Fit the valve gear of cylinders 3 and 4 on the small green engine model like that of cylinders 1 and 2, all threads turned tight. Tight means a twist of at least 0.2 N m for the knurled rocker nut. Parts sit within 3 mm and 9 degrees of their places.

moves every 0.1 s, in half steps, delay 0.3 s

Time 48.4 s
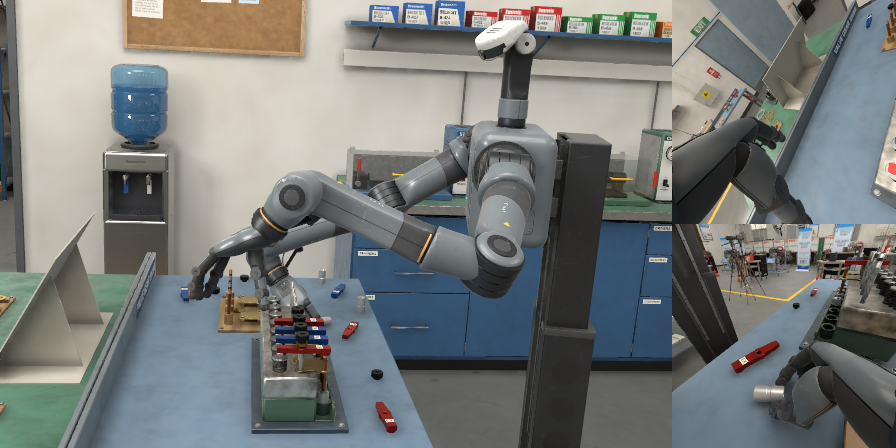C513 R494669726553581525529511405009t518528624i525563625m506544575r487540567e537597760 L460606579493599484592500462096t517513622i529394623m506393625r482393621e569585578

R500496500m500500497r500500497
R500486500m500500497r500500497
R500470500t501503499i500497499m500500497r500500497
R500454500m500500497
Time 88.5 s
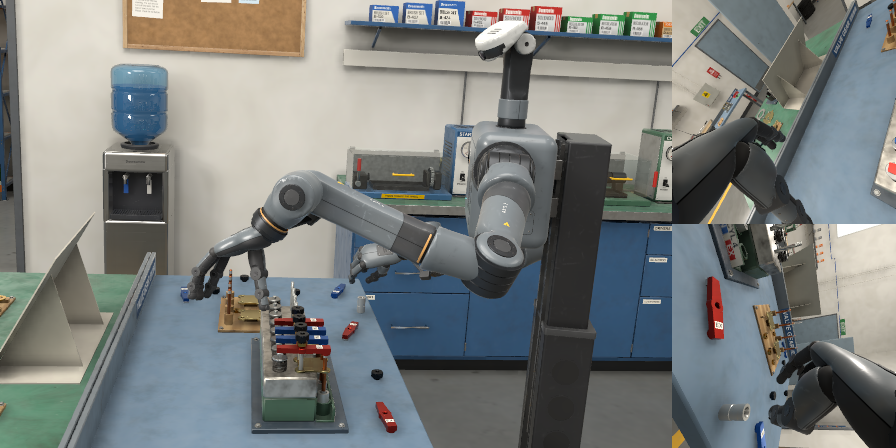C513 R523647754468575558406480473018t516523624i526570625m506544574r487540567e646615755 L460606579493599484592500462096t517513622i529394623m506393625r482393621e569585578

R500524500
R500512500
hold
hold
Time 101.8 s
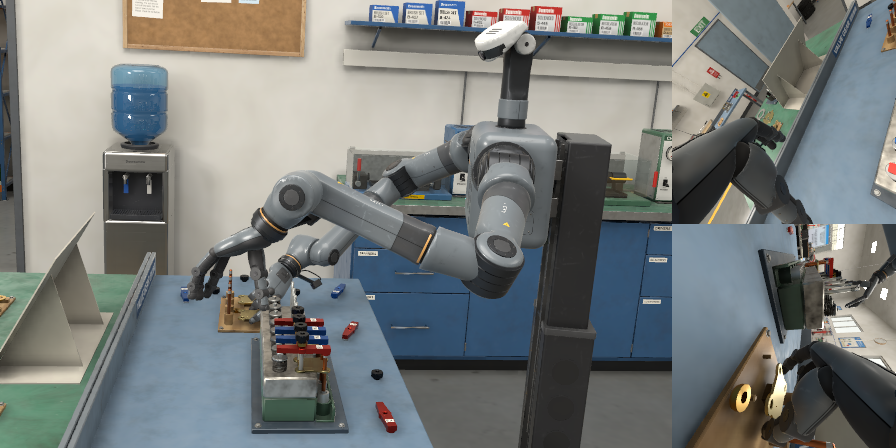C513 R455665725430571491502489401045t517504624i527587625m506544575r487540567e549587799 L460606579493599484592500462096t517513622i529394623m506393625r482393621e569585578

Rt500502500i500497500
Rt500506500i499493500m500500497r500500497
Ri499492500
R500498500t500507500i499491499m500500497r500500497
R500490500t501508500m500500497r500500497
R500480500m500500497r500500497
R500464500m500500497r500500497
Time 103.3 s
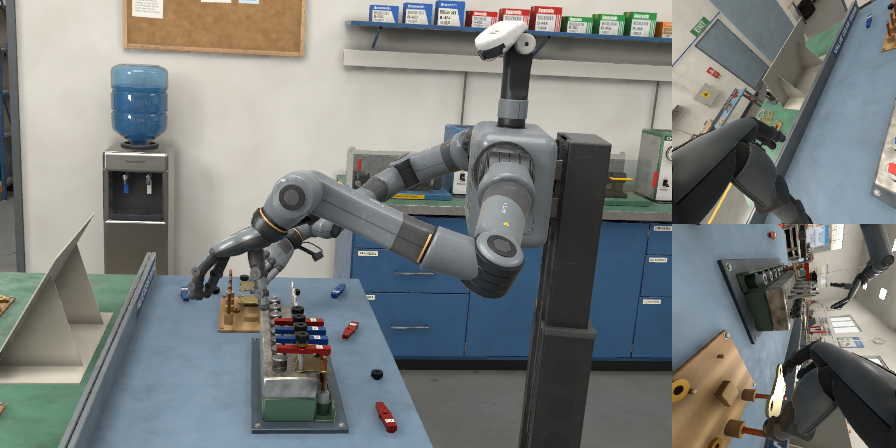C513 R455643725430571491502489401039t517507624i527581625m506544566r487541558e553583806 L460606579493599484592500462096t517513622i529394623m506393625r482393621e569585578

R541462418
R546478409
R546486409
R546488409500498500500
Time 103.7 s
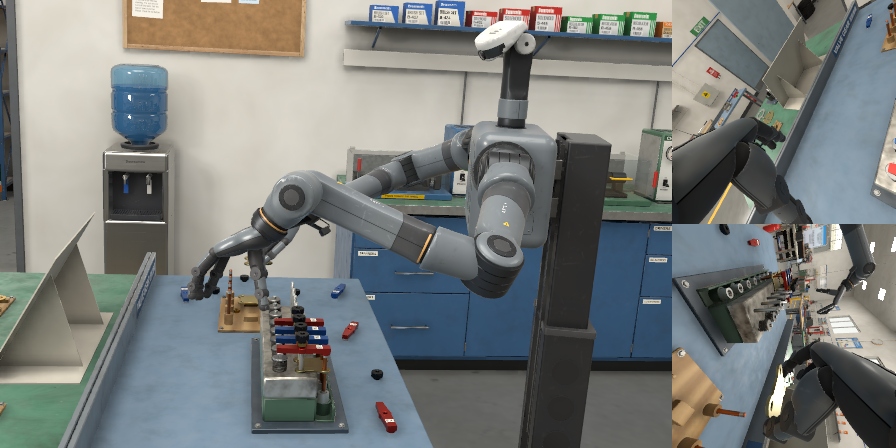C513 R460626716430571491502489401039t517507624i527581625m506544564r487542557e554583806 L460606579493599484592500462096t517513622i529394623m506393625r482393621e569585578

R547488410
R548488408
R548488408
R548490408
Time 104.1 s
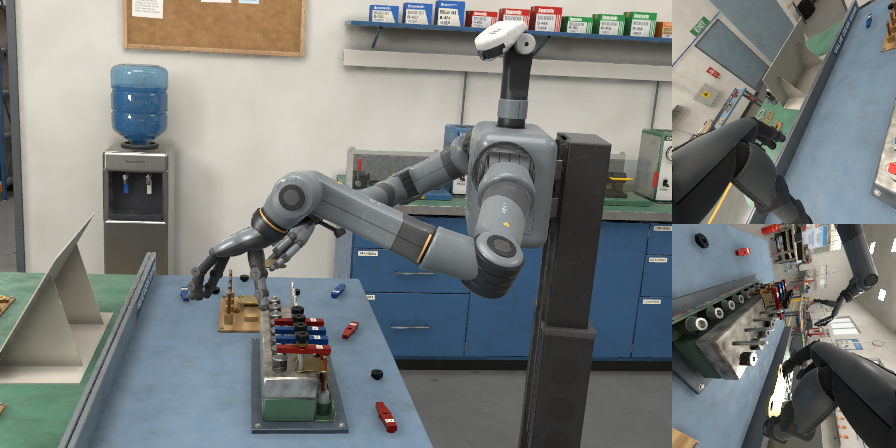C513 R469622696430571491502490401039t517507624i527581625m506544564r487542557e552594797 L460606579493599484592500462096t517513622i529394623m506393625r482393621e569585578

R547490410
R544488412
R544490417497498501500
R537500431
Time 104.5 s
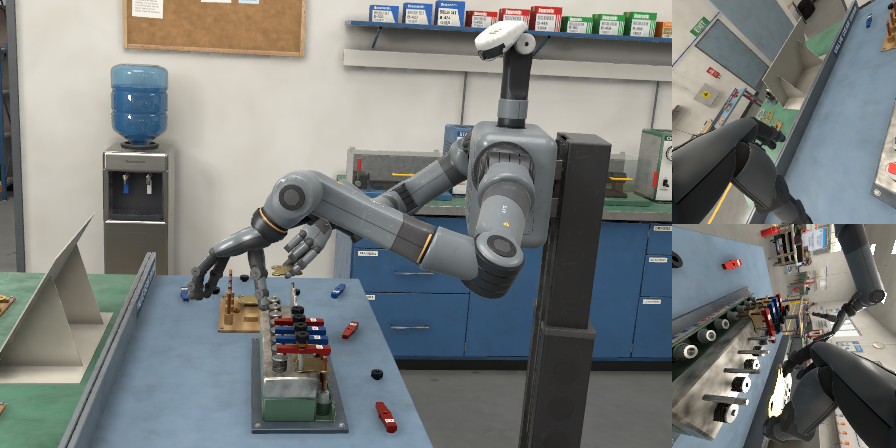C513 R480620676430571491502490401039t517507624i527581625m506544564r487542557e548602783 L460606579493599484592500462096t517513622i529394623m506393625r482393621e569585578

R527516451500498500500
R515530474
R505534494
R501528503
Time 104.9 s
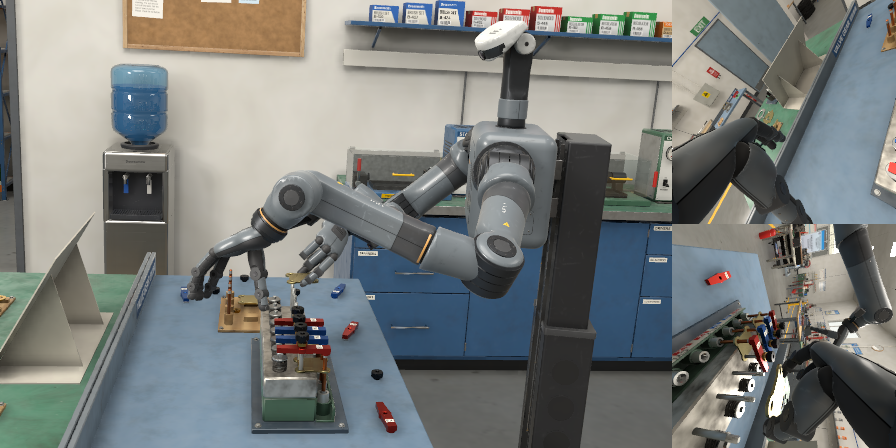C513 R488618658430571490503489401039t517507624i527581625m506544564r487542557e546606769 L460606579493599484592500462096t517513622i529394623m506393625r482393621e569585578

R499516502
hold
R500502500
hold
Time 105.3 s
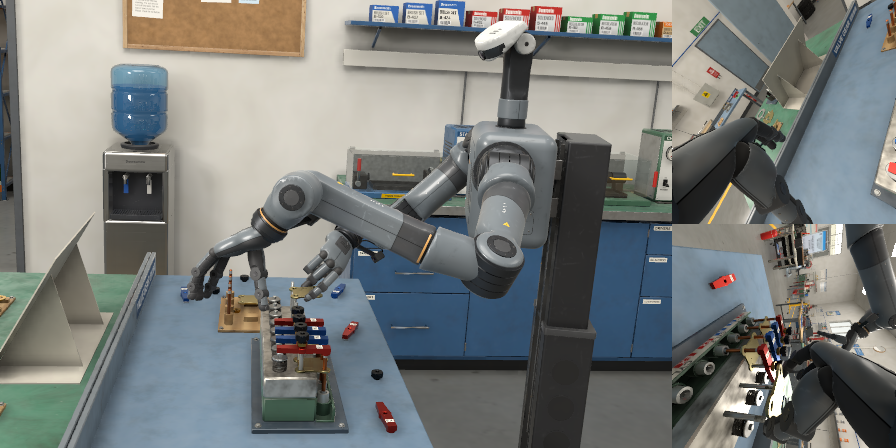C513 R490625654430571490504489401039t517507624i527581625m506544564r487542557e548609766 L460606579493599484592500462096t517513622i529394623m506393625r482393621e569585578

R502500501
hold
hold
hold
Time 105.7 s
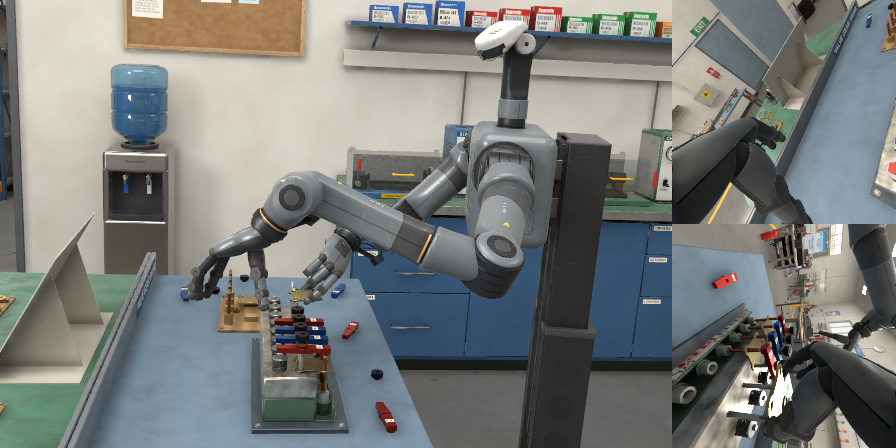C513 R490626654430571490504489401039t517507624i527581625m506544564r487542557e549609766 L460606579493599484592500462096t517513622i529394623m506393625r482393621e569585578

R502500501501502503500t501514499i499488499m500501500r500501500
R504502500499502506500t501521498i498481497
R504504500499502506500
R504502502499502506500t502521498i498479497
R502500501
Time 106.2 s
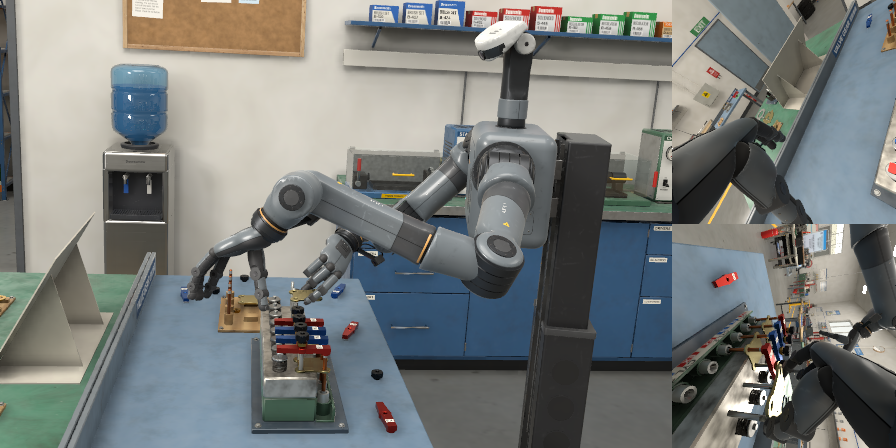C513 R490626655429570490503489401038t517508624i527581625m506545564r486542557e549610766 L460606579493599484592500462096t517513622i529394623m506393625r482393621e569585578

Rm500500499
hold
hold
R502502501
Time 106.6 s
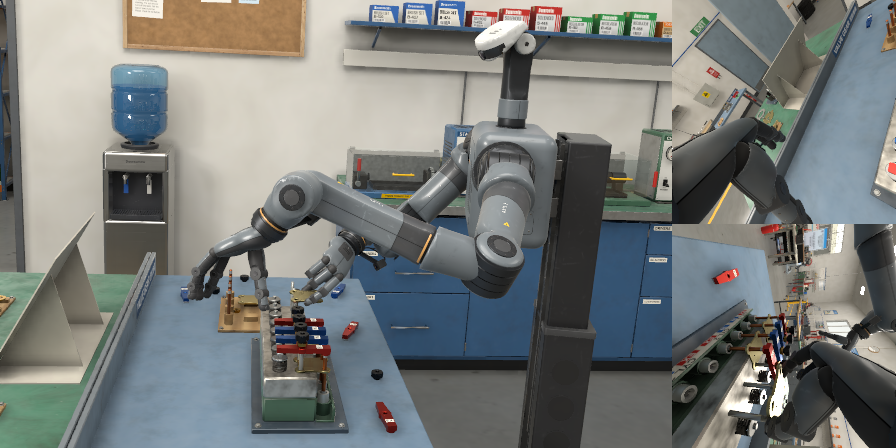C513 R490627655427567491502489401038t515509624i527580625m506545564r486543557e551611766 L460606579493599484592500462096t517513622i529394623m506393625r482393621e569585578

R502504501496502498500
R502508501
R502508501
R502508501
R502506501t504521498
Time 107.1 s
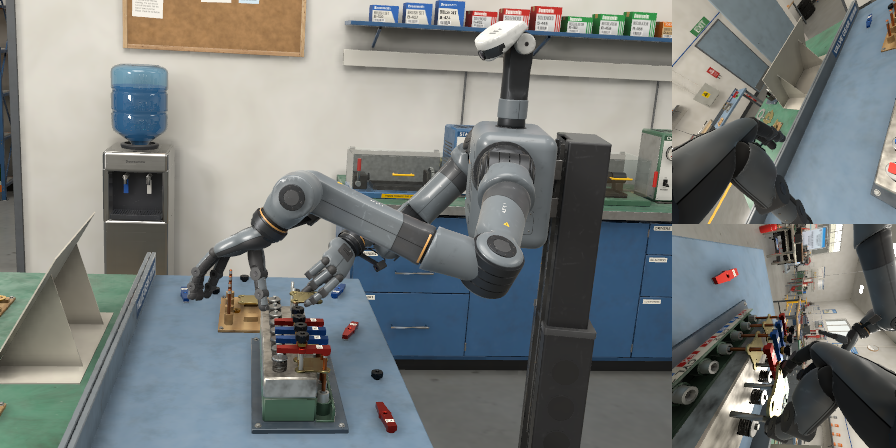C513 R490628655427568490501487401038t515509624i527580625m506545563r486543557e552612766 L460606579493599484592500462096t517513622i529394623m506393625r482393621e569585578

R500504500
hold
hold
R502498501
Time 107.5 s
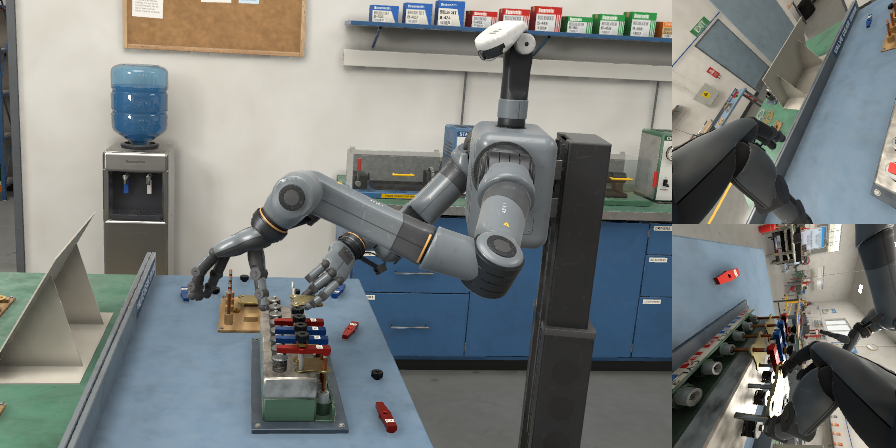C513 R491629655427568490501487401038t516509624i527580625m506545563r486543557e553613766 L460606579493599484592500462096t517513622i529394623m506393625r482393621e569585578

R502500501
R502508501
R500520500
R500532500
R500540500
R502544501
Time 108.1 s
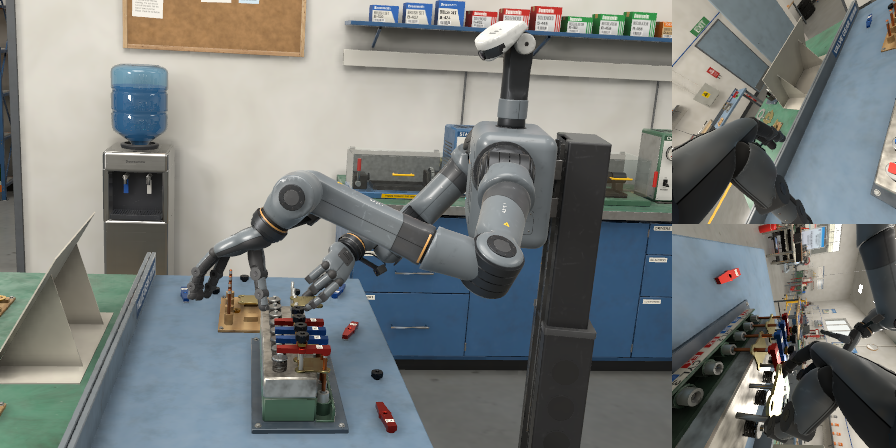C513 R491630655427568490501487401038t516509624i527580625m506545563r486543557e553613766 L460606579493599484592500462096t517513622i529394623m506393625r482393621e569585578

R502540501
R502530501
R500518500
hold
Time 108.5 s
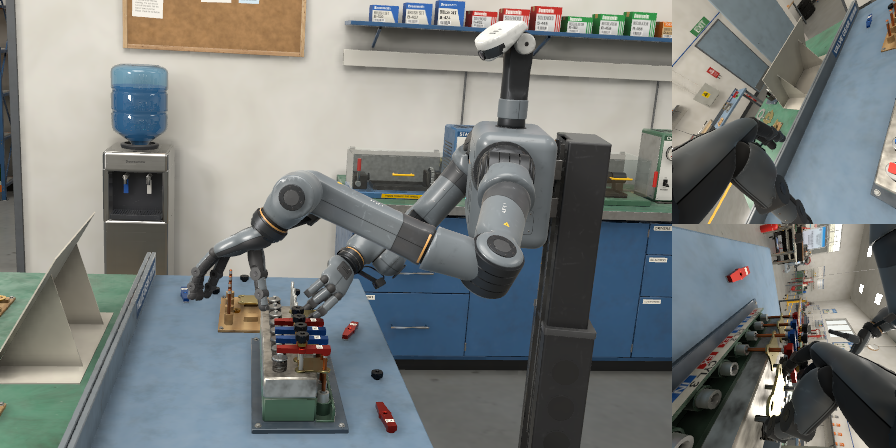C513 R490639655427568490501487401038t516509624i527580625m506545563r486543557e556616765 L460606579493599484592500462096t517513622i529394623m506393625r482393621e569585578

hold
hold
Rt502511500i499489499
Rt501500500i500499500
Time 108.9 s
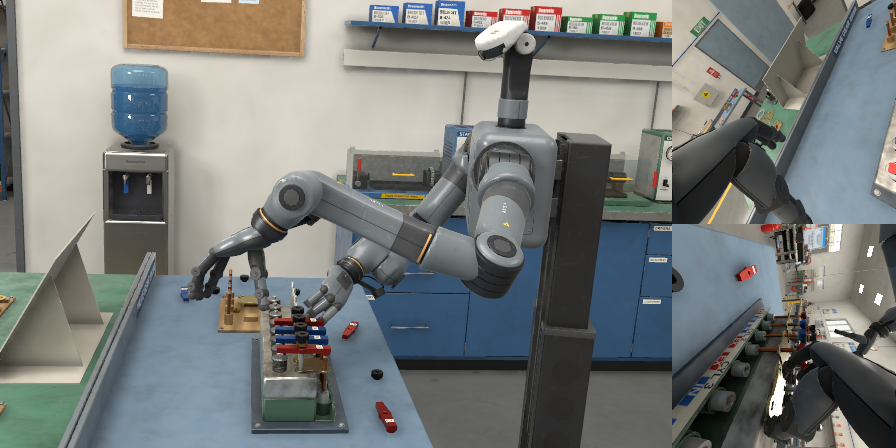C513 R490643654427568490501487401038t516509624i527580625m506545563r486543557e558617765 L460606579493599484592500462096t517513622i529394623m506393625r482393621e569585578

Rt500499500i500501500
Rt500498500i500501500
R499500502t500498500i500502500
Rt500497500i500503500
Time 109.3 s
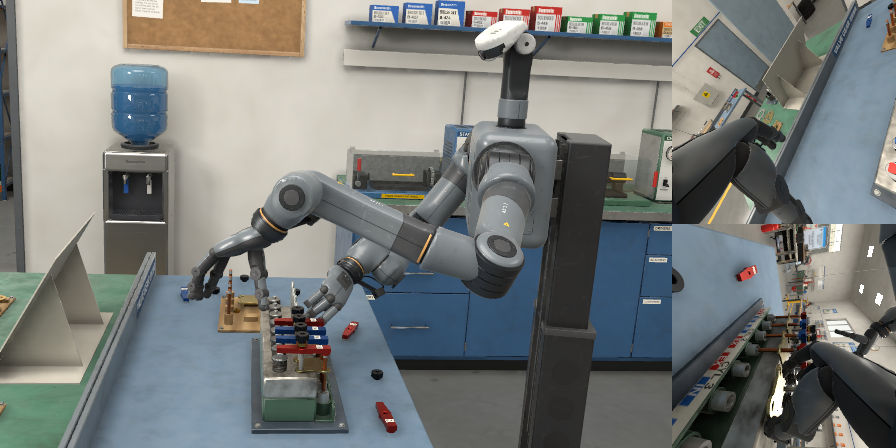C513 R491643654427568490501487401039t515507624i527581625m506545563r486543557e558617765 L460606579493599484592500462096t517513622i529394623m506393625r482393621e569585578

Rt501496500i501506500m500499504r500499504
Rt502496500m500498507r500499505
Rt502496500m500498508r500499505
Rt502497500m500500506r500499505
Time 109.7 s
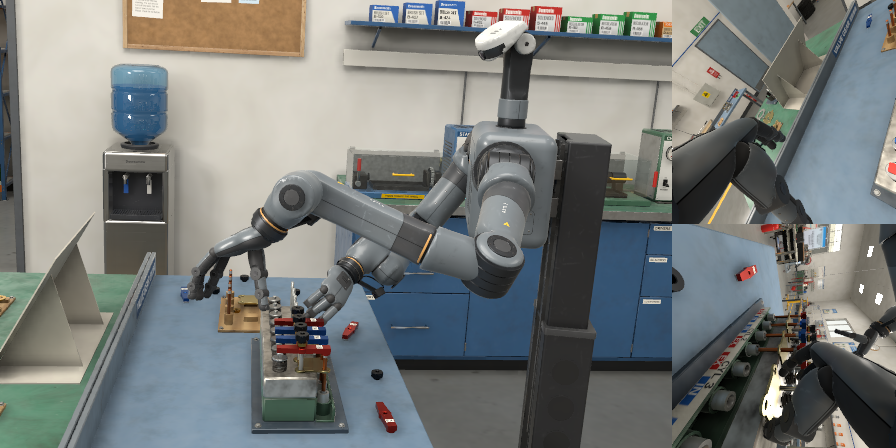C513 R490643655427568490501487401043t515505624i527584625m506545563r486543557e558617765 L460606579493599484592500462096t517513622i529394623m506393625r482393621e569585578

R506500501t502497500m500501505r500499504
R514496503t503498500r500499504
R527488504
R542478505m500500501
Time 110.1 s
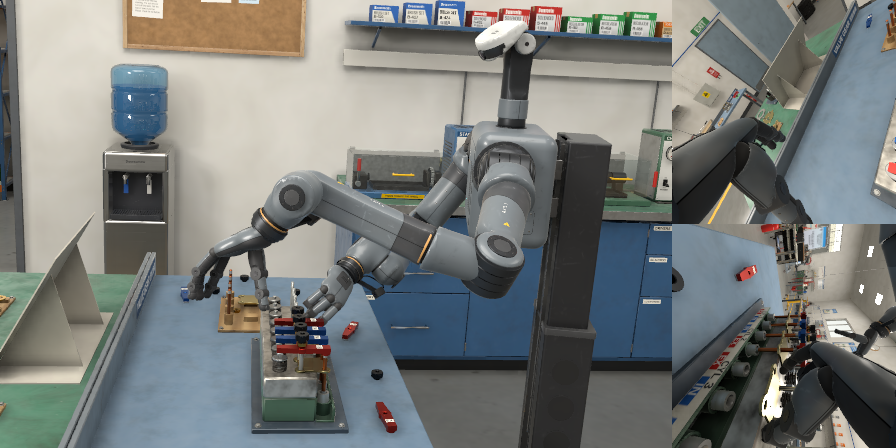C513 R491643654427568490501487401047t516502624i527588625m506543572r487541564e558617765 L460606579493599484592500462096t517513622i529394623m506393625r482393621e569585578

R538458504t499502500
R521432502t499504500
R506410501
R498400499
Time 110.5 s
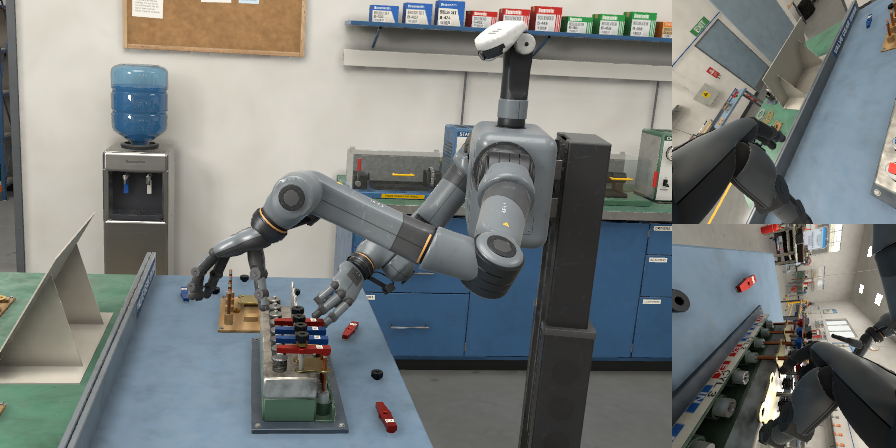C513 R497639655427568490501487401049t518500624i527588625m506544574r487540567e560618767 L460606579493599484592500462096t517513622i529394623m506393625r482393621e569585578

R496398503
R495396511
R486410529
R472436555501500498500
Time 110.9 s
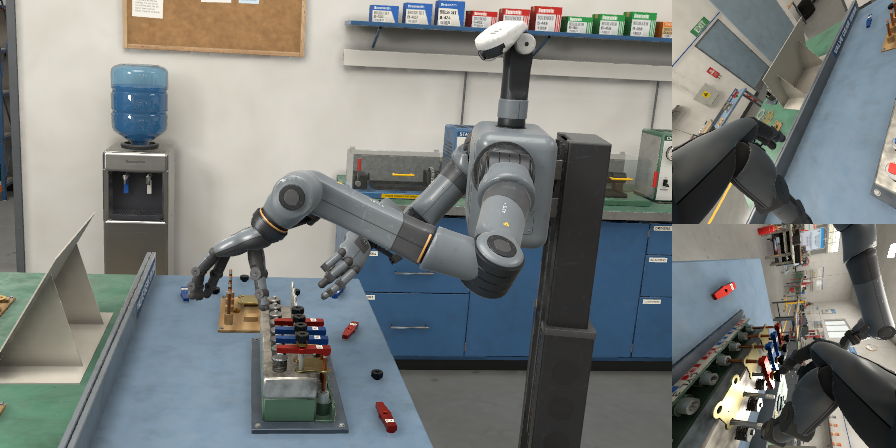C513 R499620656427568490501487401046t517504624i527588625m506544575r487540567e555614767 L460606579493599484592500462096t517513622i529394623m506393625r482393621e569585578

R461472577
R457508586
R455534589
R457544586501500498500
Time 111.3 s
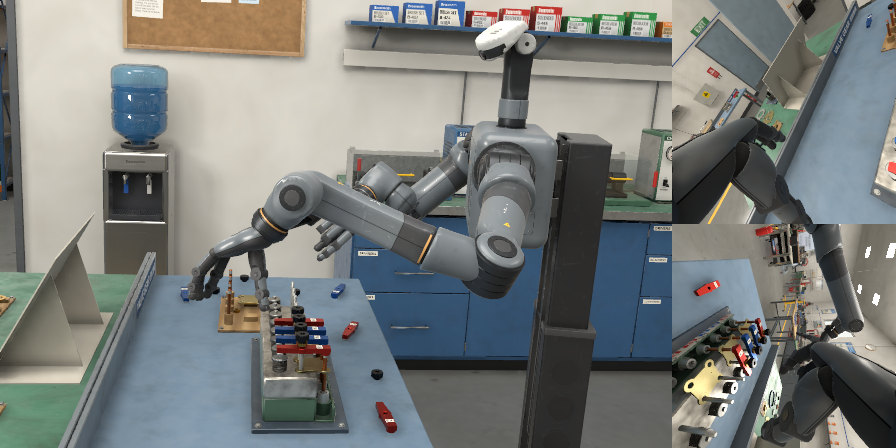C513 R495603664428568490502488401045t517504624i527588625m506544575r487540567e548607770 L460606579493599485592500462096t517513622i529394623m506393625r482393621e569585578

R458548584
R459548582
R458548584500498500500
R457548586
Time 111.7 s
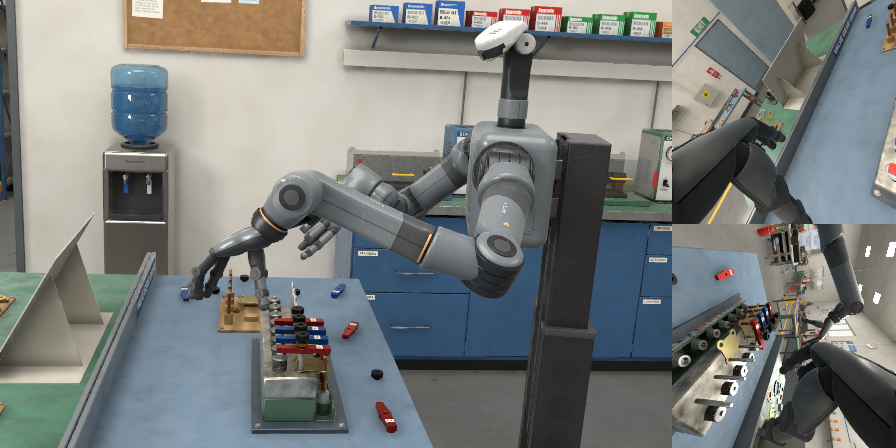C513 R485610683428569490502488401045t517504624i527588625m506544575r487540567e553605787 L460606579493599484592500462096t517513622i529394623m506393625r482393621e569585578

R458546584501500498500
R458548584
R458548584
R458546584
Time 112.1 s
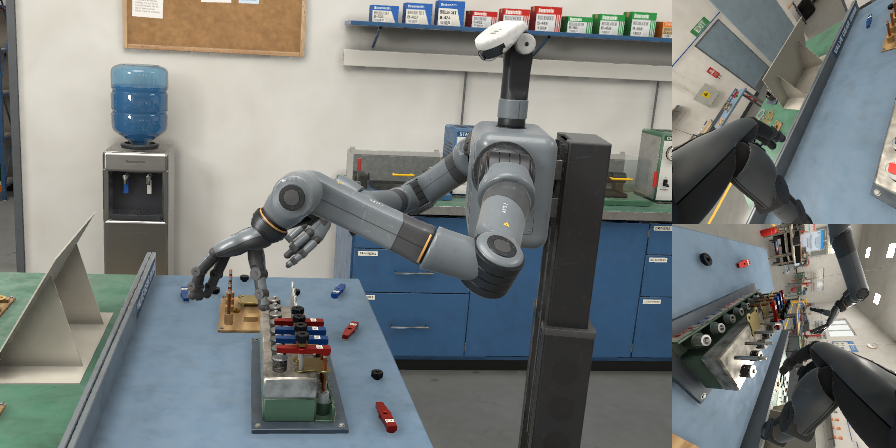C513 R476621701429569489503488401045t517504624i527588625m506544575r487540567e561599800 L460606579493599484592500462096t517513622i529394623m506393625r482393621e569585578

R458546584
R458548584501498498500
R459546582e480440517
R459544582e482452509
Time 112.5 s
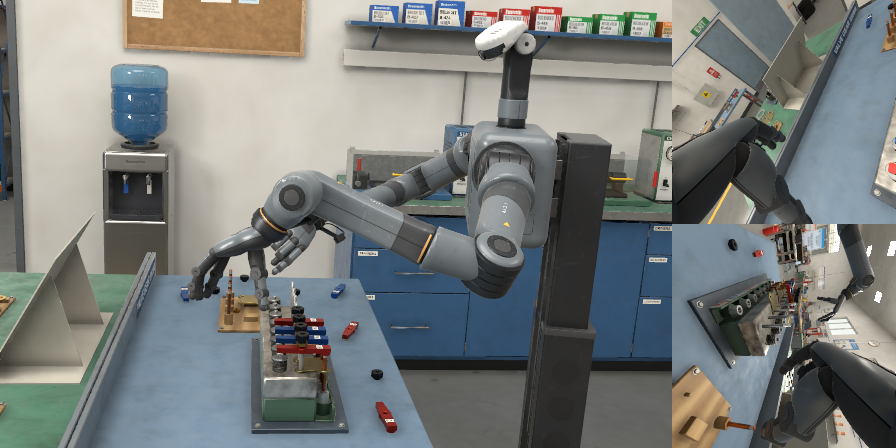C513 R467632720429570490503488401045t517504624i527588625m506544575r487540567e564591809 L460606579493599484592500462096t517513622i529394623m506393625r482393621e569585578

R462544580503502499500e489486499
R462542580e499518493
R466548572
R471546562501498498500
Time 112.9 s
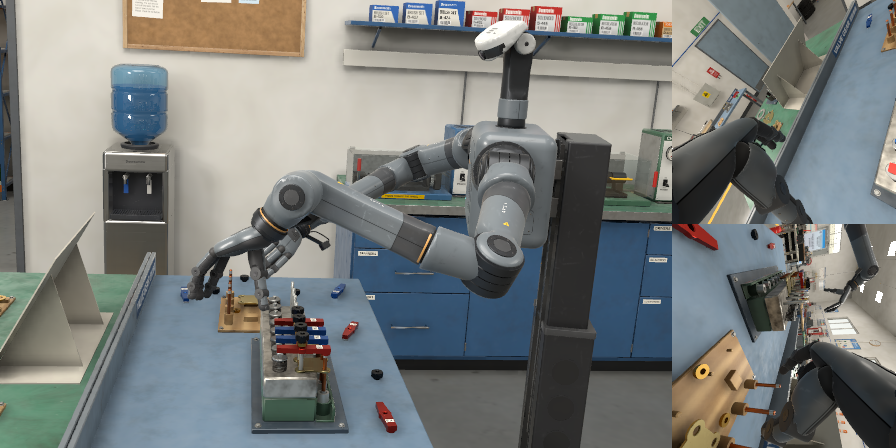C513 R458642738429570490503488401045t517504624i527588625m506544575r487540567e560579812 L460606579493599484592500462096t517513622i529394623m506393625r482393621e569585578

R480546544
R489544521
R497538505
R503526499
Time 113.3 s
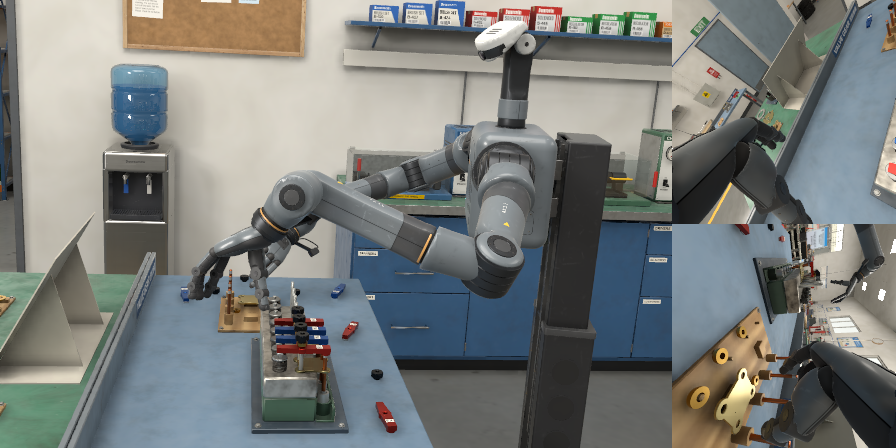C513 R451651753430571490503489401045t517504624i527588625m506544575r487540567e561586810 L460606579493599484592500462096t517513622i529394623m506393625r482393621e569585578

R500512500
hold
R500502500
hold
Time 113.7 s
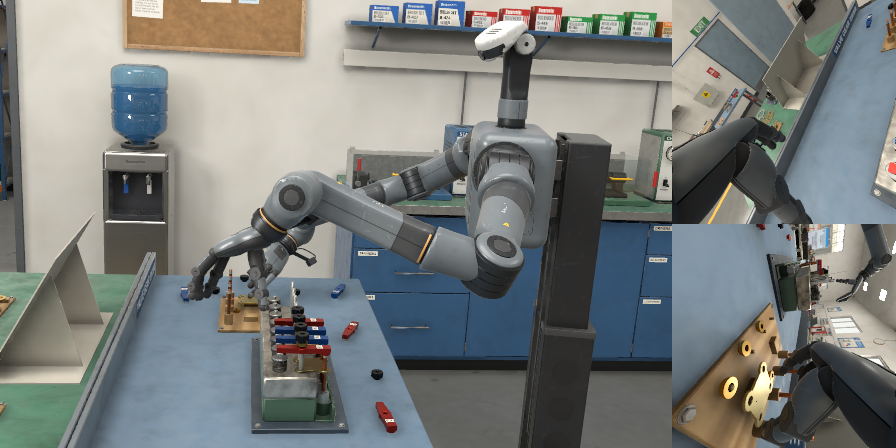C513 R451659754430571490504489401045t517504624i527588625m506544575r487540567e560591806 L460606579493599484592500462096t517513622i529394623m506393625r482393621e569585578

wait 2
R503506499
R504514500498500499500
R504522500
R502524501
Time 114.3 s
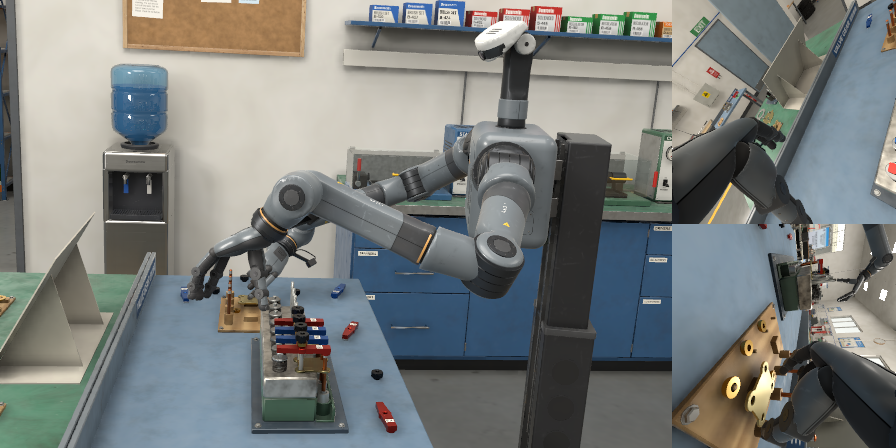C513 R451659754430571490504489401045t517504624i527588625m506544575r487540567e560592806 L460606579493599484592500462096t517513622i529394623m506393625r482393621e569585578

R503520499
R502512501
R499506502
R500502500
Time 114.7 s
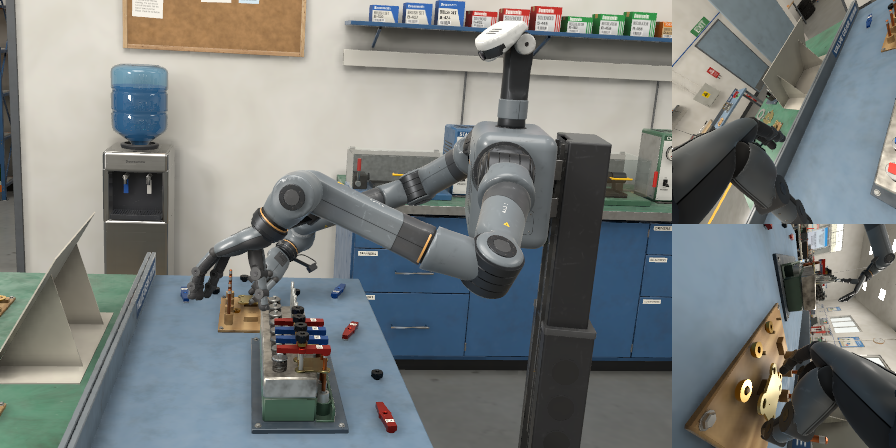C513 R451663754430571489504488401045t517504624i527588625m506544575r487540567e560595804 L460606579493599484592500462096t517513622i529394623m506393625r482393621e569585578

hold
hold
Rt500502500i500498500
Rt500504500i500496500
